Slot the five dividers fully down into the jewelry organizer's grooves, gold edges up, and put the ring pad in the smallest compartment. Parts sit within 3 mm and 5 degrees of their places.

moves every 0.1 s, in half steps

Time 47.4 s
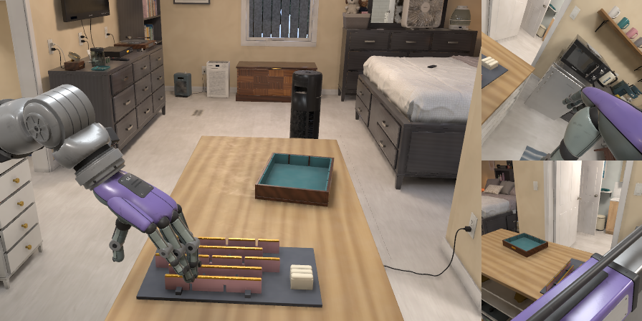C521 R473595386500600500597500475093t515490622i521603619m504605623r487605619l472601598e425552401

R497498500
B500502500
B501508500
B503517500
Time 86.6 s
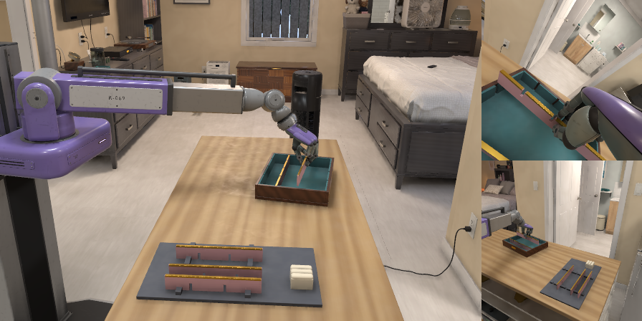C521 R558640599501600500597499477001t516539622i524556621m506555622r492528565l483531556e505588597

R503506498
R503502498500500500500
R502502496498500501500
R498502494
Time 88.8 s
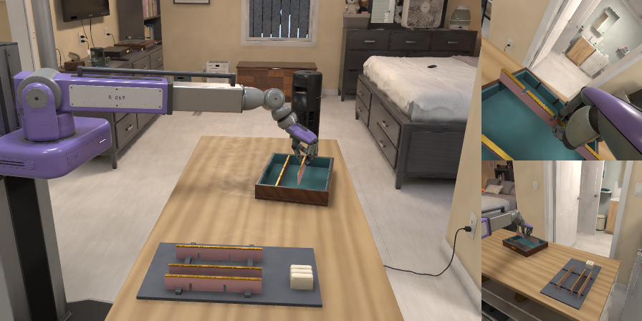C521 R558639599500600499598500480001t516539622i524556621m507554622r492528565l483531556e505586596

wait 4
R497504500502498499500
R497508500
R497510500502498499500
R499508498
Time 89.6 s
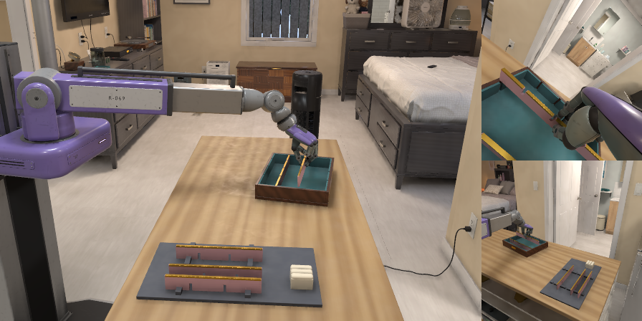C521 R558640599500600499598500481001t516539622i524556621m507554622r492528565l483531556e505588596

R503504498
R505502497
R504502495498500501500
R498502494
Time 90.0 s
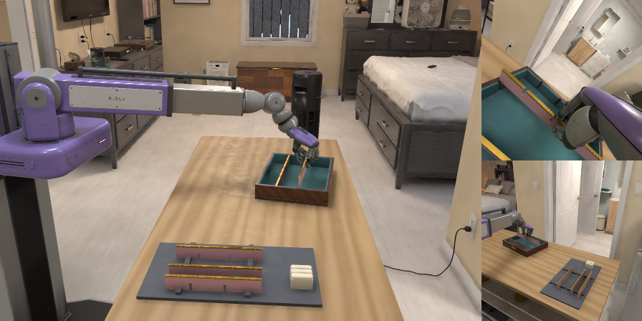C521 R559641598500600499598500482001t516539622i524556621m507554622r492528565l483531556e506589595

R495502496
R492502499
R492502499497500500500
R492502499
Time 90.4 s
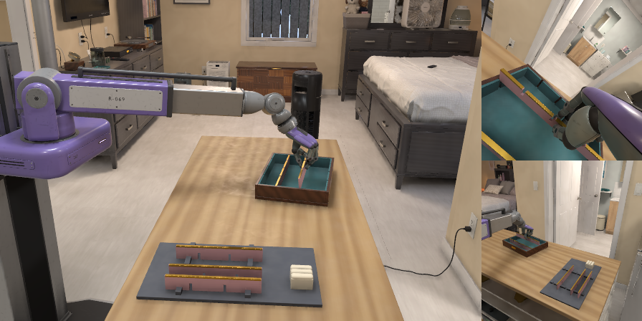C521 R558642598500600499598500482001t516539622i524556621m507554622r492528565l483531556e505589596

R494500499
Rt498508497
hold
hold
hold
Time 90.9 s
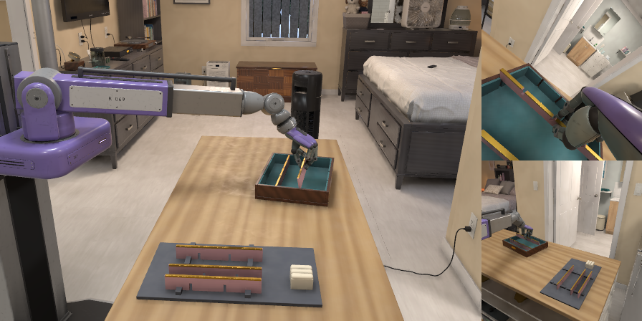C521 R558642598500600498598500482001t516539622i524556621m507555622r492528565l483531556e505590596

R501502494
R503504493
R504508499
R502508506
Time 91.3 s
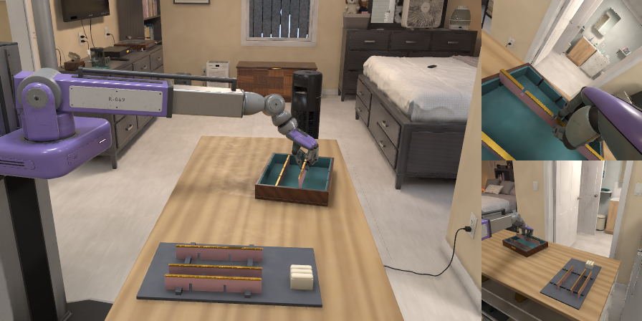C521 R558643598500600498598500482001t516539622i524556621m507554622r492528565l483531556e506590596

R499508498
R496508491
R497508495
R501508504
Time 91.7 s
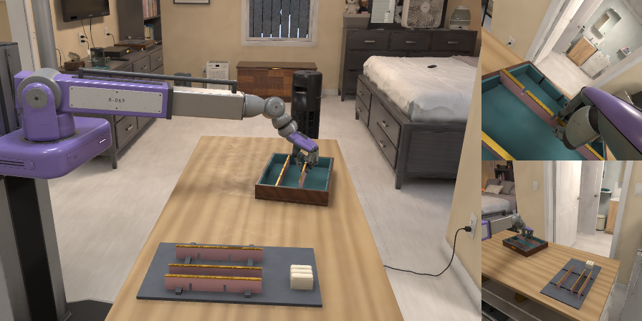C521 R558645598500600498598500482001t515539622i524556621m507555622r492528565l483531556e506592596

R499510498
R496510491
R497508495t501508497
R499508506
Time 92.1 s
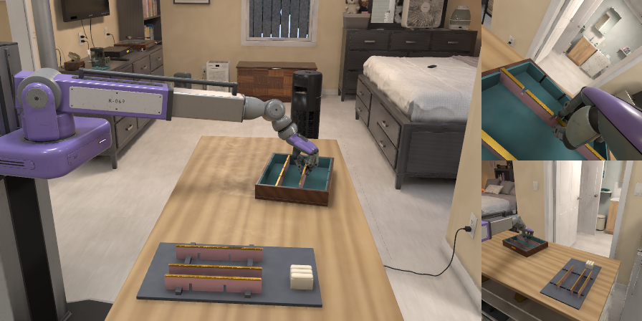C521 R558647598500600498598500482001t515539621i524556622m507555622r492528565l483531556e506594596

R498510501
R496510491
R497508492
R497508500t500506498i499498500m499497499
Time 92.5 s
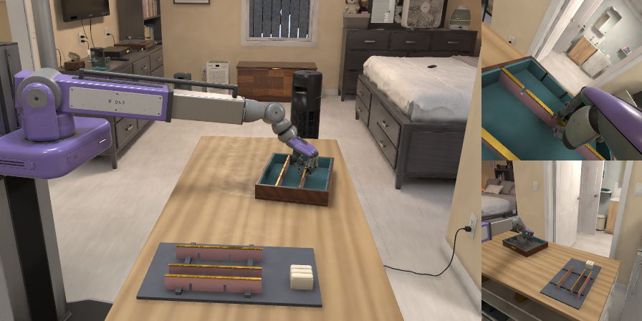C521 R558650598500600498598500482001t516539621i524556622m507555622r492528565l483531556e506596596

R498502501t499502500i500499500m500499500r500500499
R498498501t499500500i500501500m501500500r501500500l501500500
R498494501t500499500m500501500r499500500l500500499
R497494500i500501500r499500500l499500500
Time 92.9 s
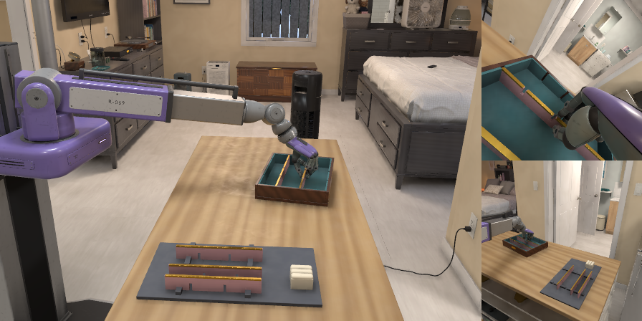C521 R558650598500600498598500482004t515538622i524557622m507556623r492528565l483531556e506596596

Rt500499499i500501500m500501499l500500501
Rt500497500i500503501m500503500l500500501
R499496498t500494500i500506501m500506500r500500503l501500504
Rr500501506l500500505
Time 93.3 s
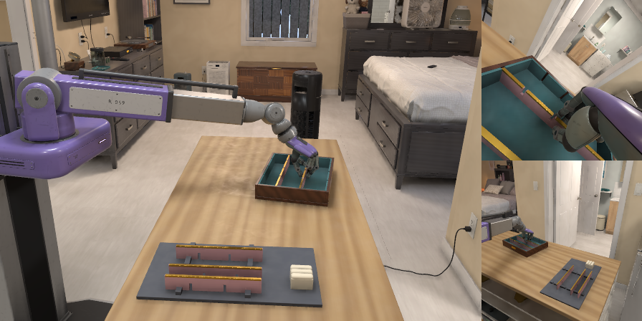C521 R558650598500600498598500482008t515536622i524559622m507558622r492528565l483531556e506596596

Rm500504500l500500509
Rl500500505
R497490500r500501503l500501507
R497474500r500501503l500501506
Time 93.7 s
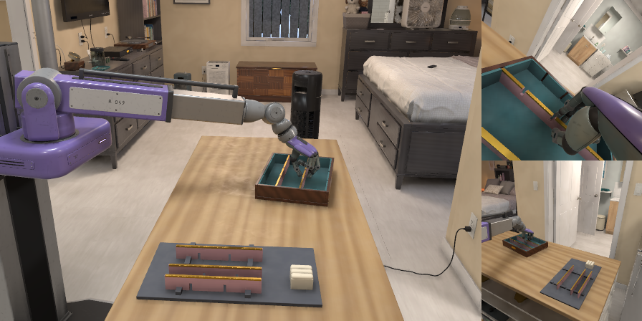C521 R558650598500600498598500482017t515532622i524564623m507563623r492530573l482531564e506596596

R494458492502502499500r500501503l500501506
R489446478502506499500r500501503l500501502
R477448450500514500500l500501502
R463460421500522500500l500501502
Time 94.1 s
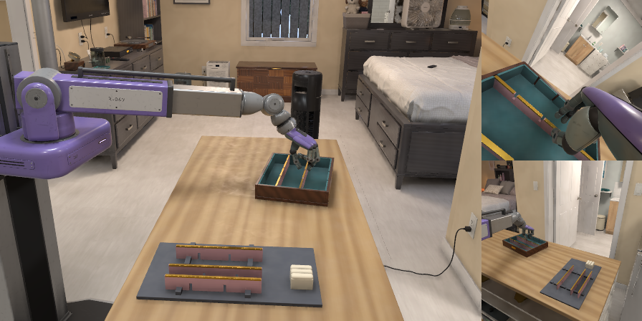C521 R557641594500600498598500478017t515532622i524564623m507564623r492531577l482532569e504588594

R450476398500528500500
R447486391500532500500
R446492386500532500500
R446496386500532500500
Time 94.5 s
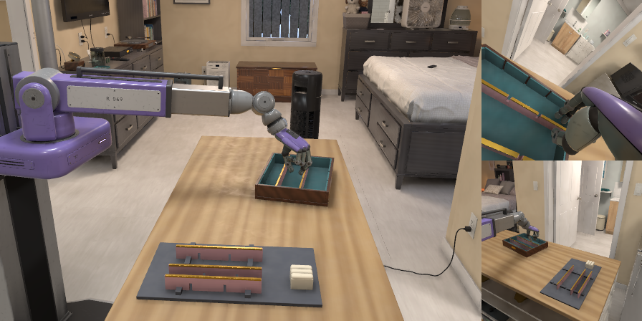C521 R547638575500600499591500459017t515532622i524564623m507564623r492531578l482532570e495586581

R445498385500532500500
R446498386498534501500
R445498385498534501500
R445498385498534501500
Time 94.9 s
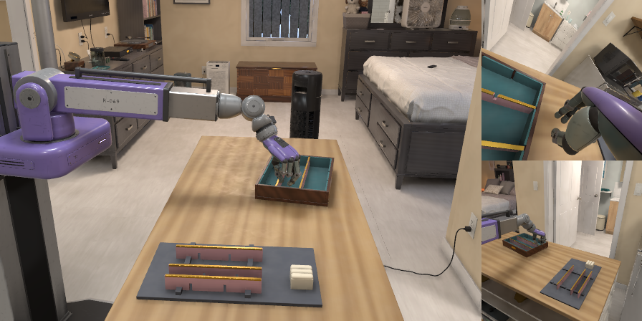C521 R538638557500600499582500443017t515532622i524564623m507564623r492531578l482532570e487585568

R444498383500534500500
R445498385500534500500
R445498385500534500500
R445500385498532501500
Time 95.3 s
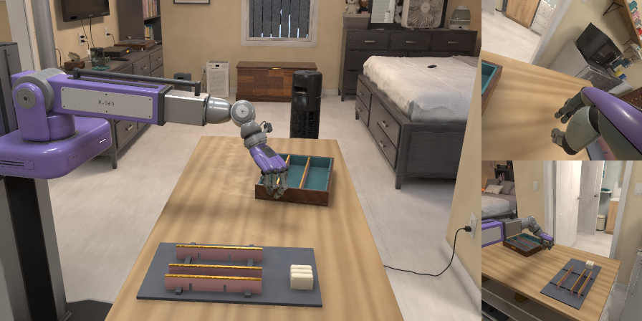C521 R527638533500600500566500425017t515532622i524564623m507564623r492531578l482532570e481585554

R445500385498532501500
R445500385498534501500
R445498385497534500500
R445498385498534501500
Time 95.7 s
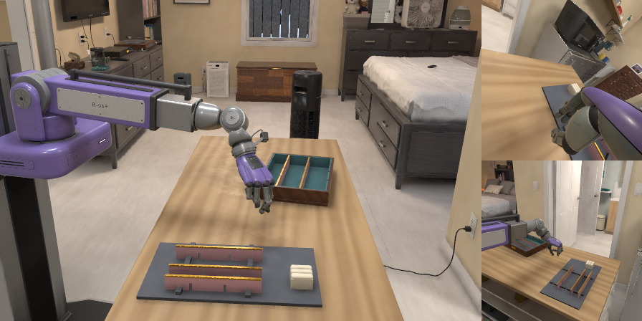C521 R518638514500600500551500414017t515532622i524564623m507564623r492531578l482532570e475585540

R445498385498532501500
R447498383500534500500
R446500386499534498500
R445500385500534500500
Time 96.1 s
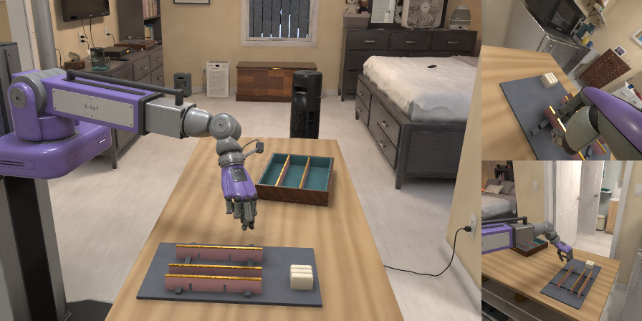C521 R506638490500600500529500404017t515532622i524564623m507564623r492531578l482532570e471585525

R446500386498532501500
R446502386498532501500
R449504394497530500500
R453508403498528501500
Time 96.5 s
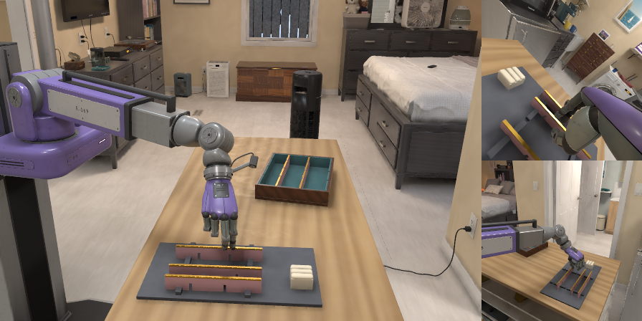C521 R496638469500600500508500400017t515532622i524564623m507564623r492531578l482532570e468586509

R462510419498524501500
R470514433498520501500
R478516452497514500500
R486518470499508498500
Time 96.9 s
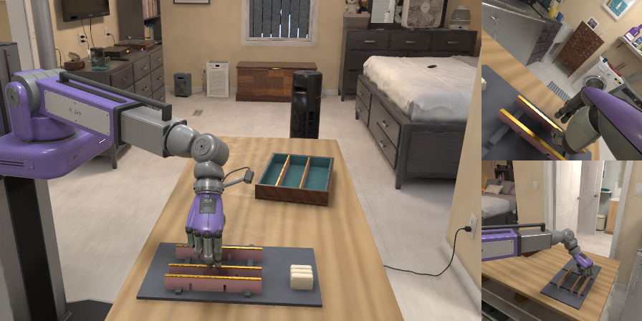C521 R490641456500600500495500400017t515532622i524564623m507564623r492531578l482532570e467588498

R491514484500504500500
R497508495500502500500
hold
hold
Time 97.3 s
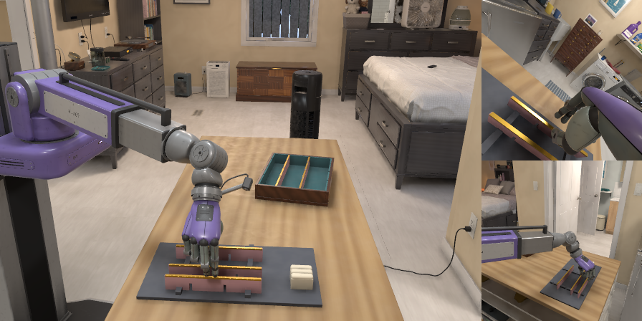C521 R489643454500600500493500400017t515532622i524564623m507564623r492531578l482532570e466590496

R498498501
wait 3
R500500503
hold
hold
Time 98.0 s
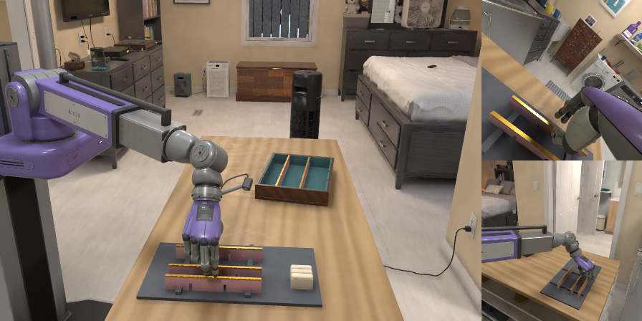C521 R489643454500600500493500400017t515532622i524564623m507564623r492531578l482532570e466590497

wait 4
R499514498
R499530498
R499538498
R497532500t500501500i500497499m500499500
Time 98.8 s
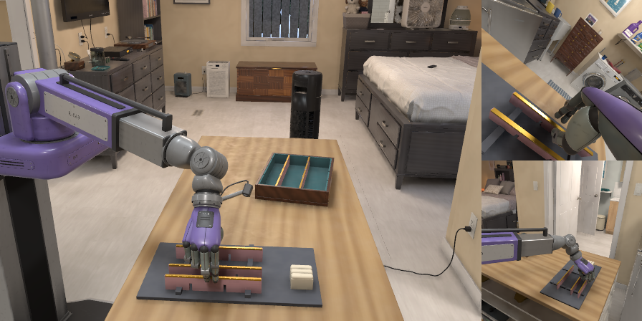C521 R489647454500600500493500400017t515532622i524564623m507564623r492531578l482532570e467594497

R497522500t500504500i500494498m500496500
R498516501i500496499m500496500
Rt500504500i500499500m500496500
R500502500t500503500i500502501m500495500
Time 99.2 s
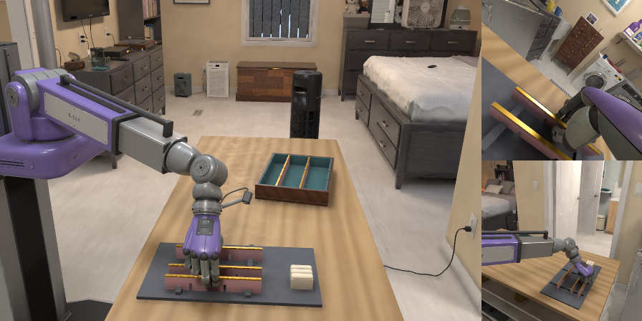C521 R489651454500600500493500400008t515536622i524559622m507559623r492531578l482532570e467597497

Rt500503500i500501500
Rt500503500i500499500m500495500
Rt500504500m500495500
Rt500499500m499500500
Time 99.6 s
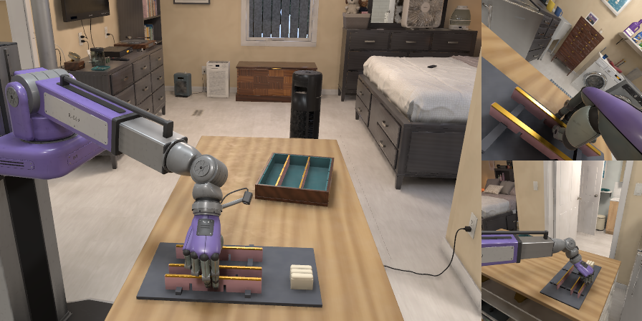C521 R489651454500600500493500400004t515538622i524559622m507555623r492531578l482532570e467597496

Ri500498500
R498500501i500495499
hold
Ri500495499
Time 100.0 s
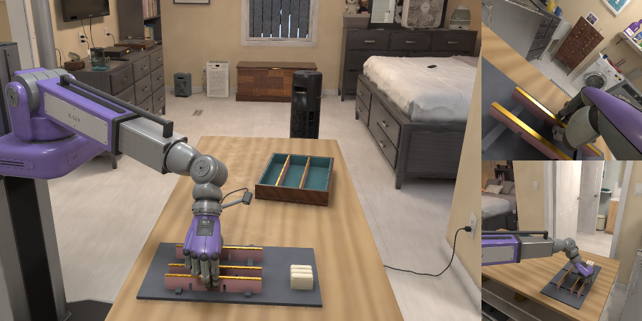C521 R489652454500600500493500400004t515536622i524555621m506556623r492531578l482532570e467597497

Rt501508497i499497499m500496498r500500499l501500500
Rt502516494i498495498m500492496r500499496l501499497
Rt502522491i497492497m500490495l502499496
Rt502519492i498491497r500499496l502499496
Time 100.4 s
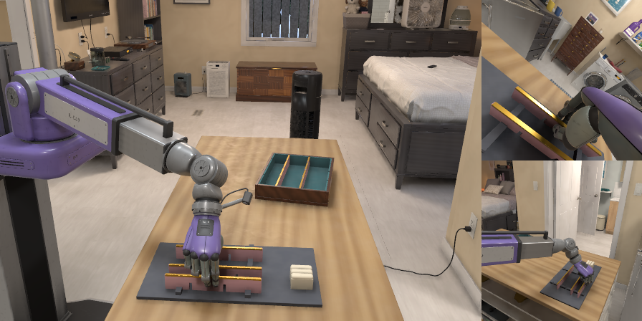C521 R489652454500600500493500400001t515539621i523555621m506555622r492531576l482532568e467597497

Ri498490497m499490495r500499496l502500496
Rr500499496l501499496
Rr500499496l501499496
Rr500499496l501499496
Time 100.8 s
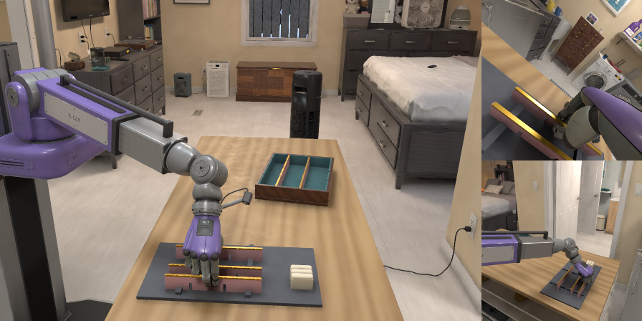C521 R489652454500600500493500400000t515539621i523554621m507554622r492529571l484530562e467597497

R498496501t502516493i499493498m499491496r500499496
R498482501t501514494i499494498m499492497r500499496l500500498
R498466501t501512495i499495498m499493497r500499496
R503448508t501510496i499496499m499494497r500500496l500501499
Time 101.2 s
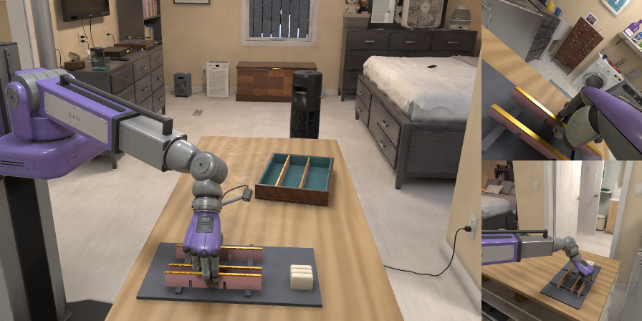C521 R489650454500600500493500400000t515539621i523554621m506554623r492528568l484530559e466595497

R509436523t501510496m499495497l500501499
R523436553500502500500t501509497l500501499
R532446580500504500500i499497499m500496498r499500497
R543464602500504500500t501509497
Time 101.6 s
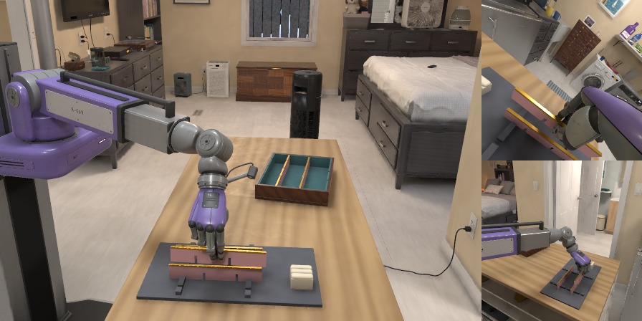C521 R492638462500600500492500400001t515538622i523554621m506554622r492528565l483531557e470586504

R546476610500504500500t501509497
R547488611501504502500t501508497i500497499
R548494613501504502500
R548498613503504500500
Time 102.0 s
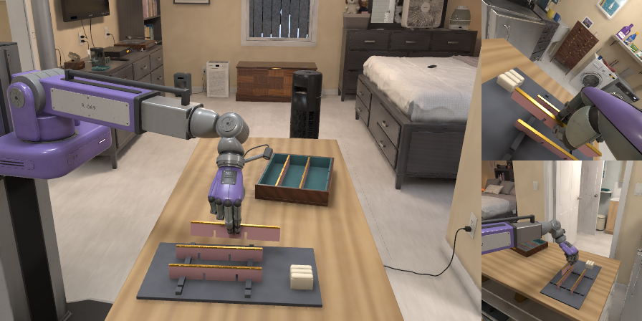C521 R502635483500600499489499401001t515538622i524554621m506554622r492528564l483531556e478583521

R549500615502504499500
R549500615502504499500
R548500613500504500500
R548500613501504502500
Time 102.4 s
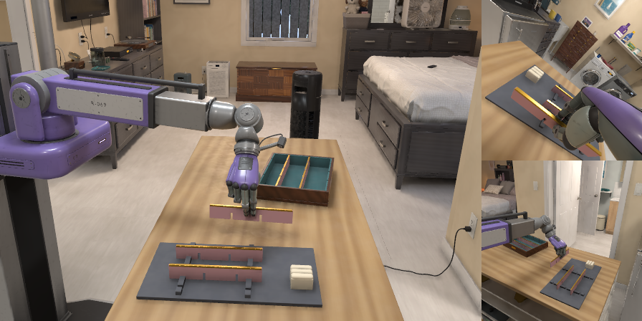C521 R510635502500600499487499401001t515538622i524554621m506554622r492528564l483531556e487583539

R548500613503504500500
R549500615503504500500
R548500613502504499500
R547498611502504499500
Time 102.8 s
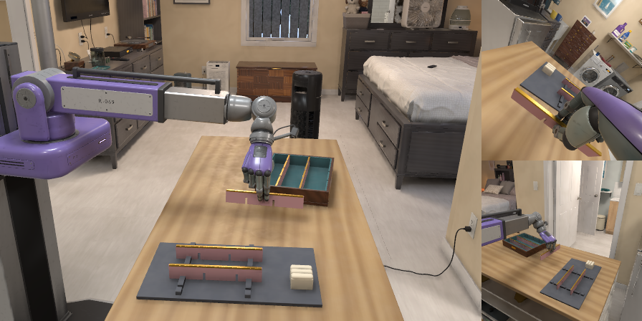C521 R520635523500600499484499401001t515538622i524554621m506554622r492528564l483531556e497583557

R547498611502504499500
R549498610503504500500
R549498610501504502500
R547498611500506500500
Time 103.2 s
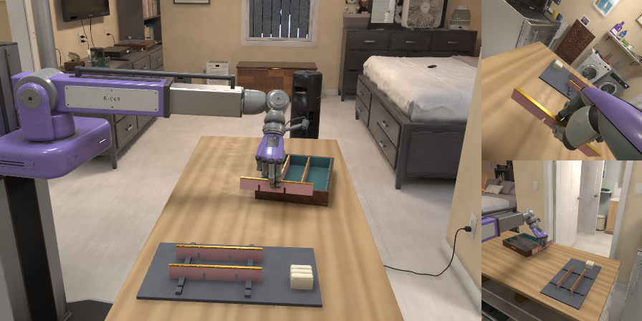C521 R531635547500600499481499402001t515538622i524554621m506554622r492528564l483531556e507583574

R548498613
R546500610502504499500
R546500607503504500500
R542500598503504500500
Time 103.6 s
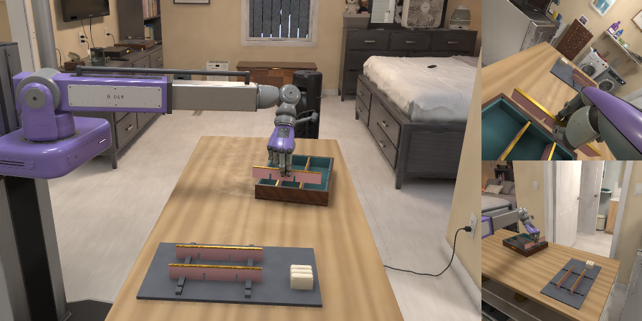C521 R540635568500600499478499403001t515538622i524554621m506554622r492528564l483531556e518584592

R538500588
R529502572502502499500
R523504557
R515506538502502499500
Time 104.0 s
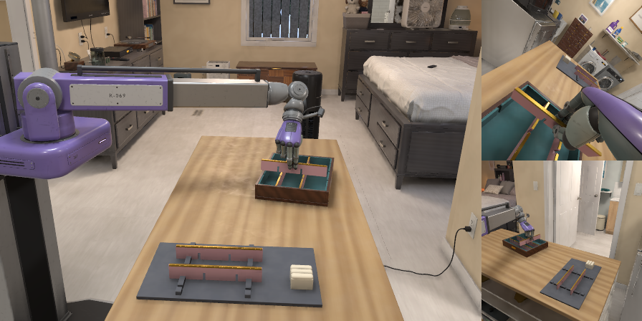C521 R547636583500600499476499403001t515538622i524554621m506554622r492528564l483531556e525584605

R510508525
R504508512
R501506504
hold
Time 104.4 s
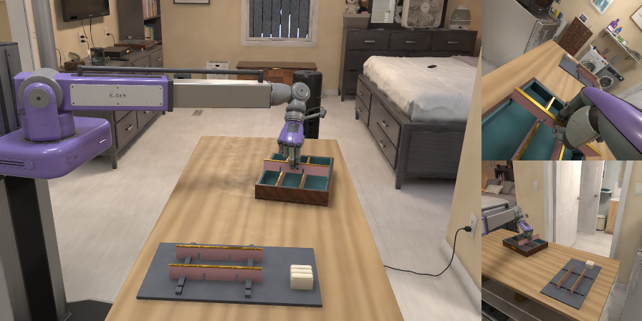C521 R548638586500600500476500403001t515538622i524554621m506554622r492528564l483531556e527586608

R496500498
hold
hold
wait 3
R498496497
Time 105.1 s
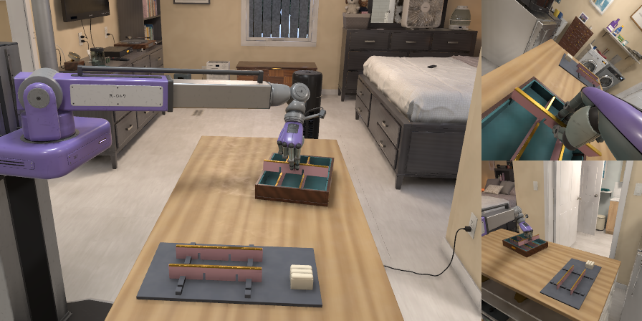C521 R548638586500600500476500403001t515538622i524554621m506554622r492528564l483531556e527586608

hold
hold
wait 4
R500506500
R500512500501500502500
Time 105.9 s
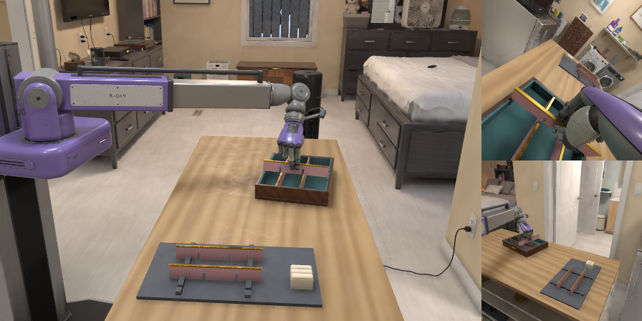C521 R548638586500600500476500403001t515538622i524554621m506554622r492528564l483531556e527586608

R498514501
R499508498
R497504495
R497502492
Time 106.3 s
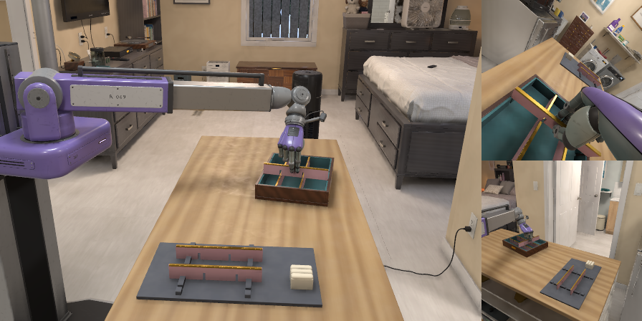C521 R548641586499600500476500403001t515538622i524554621m506554622r492528564l483531556e527588608

R497500492499500498500
R502500496498500497500
R500500500
R501502504500500497500
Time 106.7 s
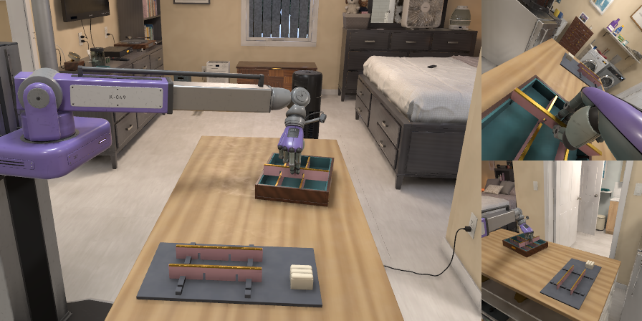C521 R549641585500600499476499403001t515538622i524554621m506554622r492528564l483531556e527589608

R501502504
R501502504
hold
hold
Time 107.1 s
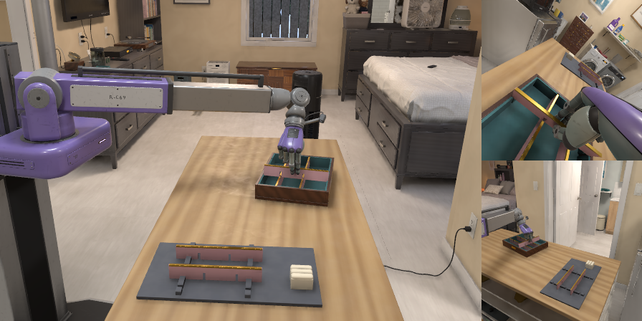C521 R549642586501600500476500403001t515538622i524554621m506554622r492528564l483531556e527590608

hold
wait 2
R499500496
R500504493499500498500
R493508493
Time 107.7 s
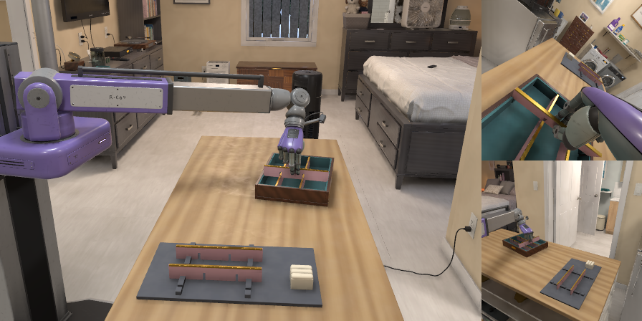C521 R549642586501600500476500403001t515538622i524554621m506554622r492528564l483531556e527590608

R488510496
R496508498
R506508498
R500508497
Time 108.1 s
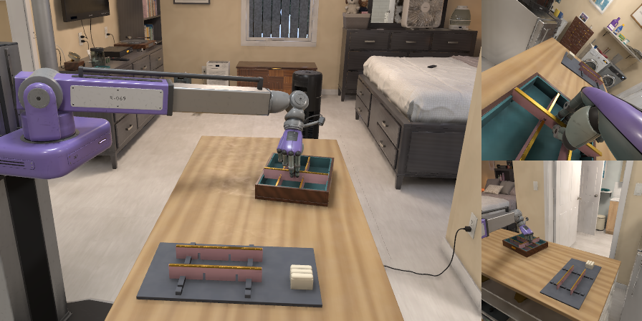C521 R549644586502600499476500403001t515538622i524554621m506554622r492528564l483531556e527592608

R490508500
R496508498
R505508497
R500508497
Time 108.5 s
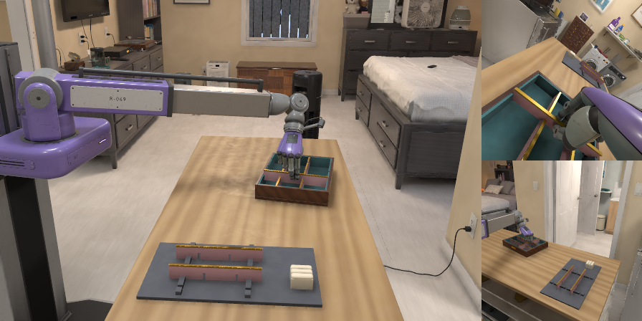C521 R549647586502600499476500403001t515538622i524554621m506554622r492528564l483531556e527594608

R490508500
R496508501
R506508498
R502506499
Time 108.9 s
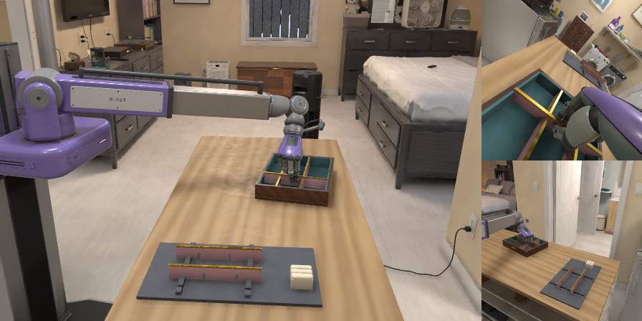C521 R549649586502600499476500403001t515538622i524554621m506554622r492528564l483531556e527595608

R490506500
R490508500
R499508498t501506498i500499500m500497499
Rt499502499m500499500r500500499
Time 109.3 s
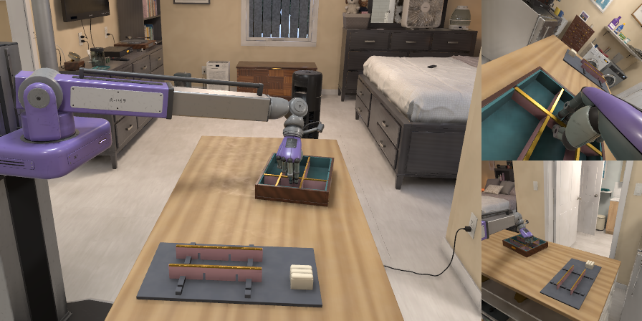C521 R548650586502600499476500403001t516538622i524554621m506554622r492528564l483531556e526597608

R500498497t499500500i500501500m500501500r500500499
R499496498t499499500r499500500
Rt499499500i500501500m500501500r499500500
Rt499499500m500501500r500500499
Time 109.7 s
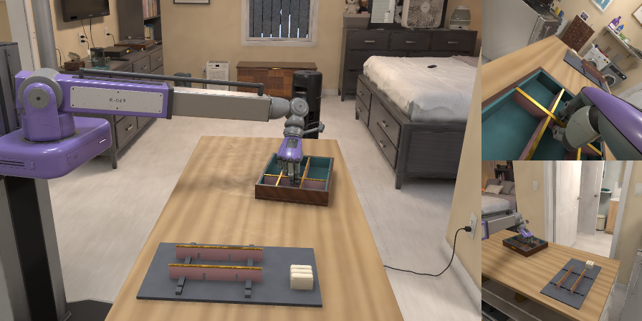C521 R548650586502600499476500403004t515536622i524556621m506556623r491528565l483531557e526597608

Rt500497500i500503501m500503500r500500499
Rt500494500i500508502m500507500r500500503l500500504
Rt500495500r500501506l500500505
Rt500498500l500501509
